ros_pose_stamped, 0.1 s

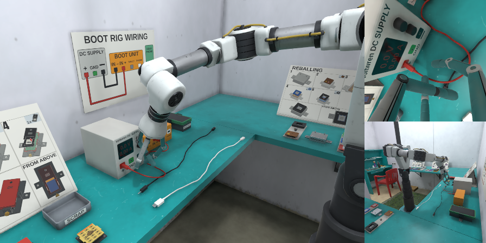R 576 144 69, 45 2 -89, -89 -3 -45, 50, tips 0 53 155, 18 10 199, -18 10 199. Base. Camera 24 574 487, 60 -71 -38, -76 -65 -1
pose: {position: {x: 0.5765, y: 0.1440, z: 0.0690}, orientation: {x: -0.701, y: 0.674, z: -0.161, w: 0.168}}
gripper: {position: 0.0495}
thumb: {thumb_x: 0.0000, thumb_y: 0.0530, thumb_z: 0.1547}
index: {index_x: 0.0176, index_y: 0.0100, index_z: 0.1994}
middle: {middle_x: -0.0178, middle_y: 0.0096, middle_z: 0.1991}
base: {forward: 0.0000, left: 0.0000, turn_left: 0.000}

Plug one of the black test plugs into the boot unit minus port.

pose: {position: {x: 0.5696, y: 0.0802, z: 0.0814}, orientation: {x: -0.631, y: 0.743, z: -0.171, w: 0.143}}
gripper: {position: 0.0496}
index: {index_x: 0.0182, index_y: 0.0092, index_z: 0.1991}
middle: {middle_x: -0.0177, middle_y: 0.0096, middle_z: 0.1992}
base: {forward: 0.0000, left: -0.0001, turn_left: 0.000}
